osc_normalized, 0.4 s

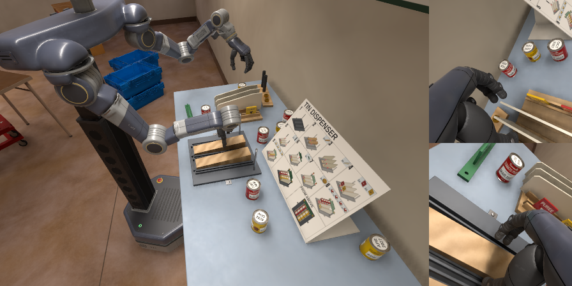R 463 -2 68, 2 0 -100, -33 94 -1, 57, tips 15 10 124, 24 82 125, 7 82 125, -9 41 57, -22 41 52. L 512 307 263, 0 0 -100, -94 33 0, 51, tips 15 -13 124, 24 -78 126, 6 -81 125, -10 -40 66, -22 -39 60. Base. Camera 579 -688 720, -16 70 -69, 98 17 -5

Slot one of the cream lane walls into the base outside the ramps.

[-0.141, -0.502, 0.236, -0.005, 0.004, -0.390, -0.22, 0.000, 0.000, 0.000, 0.000, 0.000, 0.000, 0.000, 0.000, 0.000, 0.001, 0.000, 0.017, 0.006, -0.014, 0.023, -0.014, 0.058, -0.214, 0.001, -0.007, -0.454, 0.22, 0.000, -0.003, 0.000, 0.000, 0.015, 0.000, 0.000, 0.022, 0.000, 0.000, 0.000, 0.000, 0.000, 0.000, 0.000, 0.000, 0.000, 0.000]
